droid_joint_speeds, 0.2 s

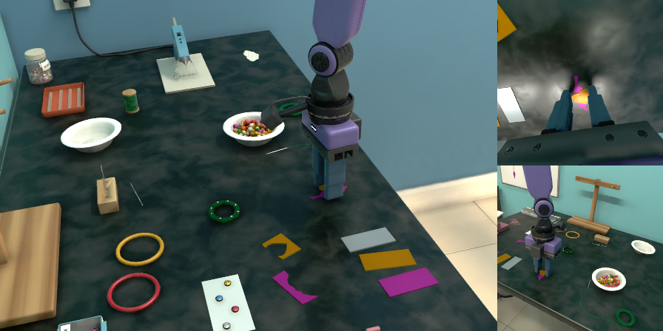R joints 12 -8 61 109 3 10 122, 470 -50 19, 0 1 -100, 78 -63 -1, 28. Camera 144 653 563, 47 -70 -55, -85 -52 -6

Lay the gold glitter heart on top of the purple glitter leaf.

[0.00, -0.01, 0.07, -0.05, 0.05, -0.01, -0.05, 0.53]
